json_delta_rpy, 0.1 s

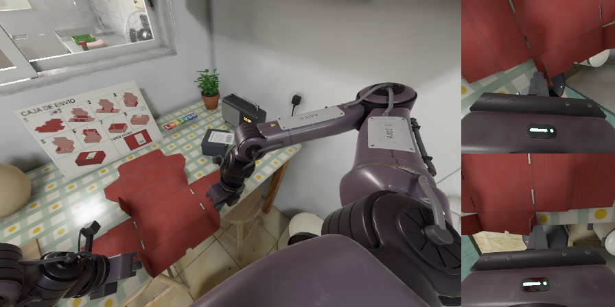R 364 -158 57, 8 34 -94, 6 -94 -33, 0. L 345 107 57, 12 -32 -94, -40 -88 25, 0. Base. Camera 122 -46 592, 58 -39 -72, -56 -83 0

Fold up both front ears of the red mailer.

{"right": {"position": {"x": -1.1, "y": 11.3, "z": -4.7}, "rotation": {"roll": 1.9, "pitch": -0.6, "yaw": -0.2}}, "left": {"position": {"x": 0.3, "y": -11.4, "z": -5.1}, "rotation": {"roll": -1.9, "pitch": -0.7, "yaw": 0.2}}}
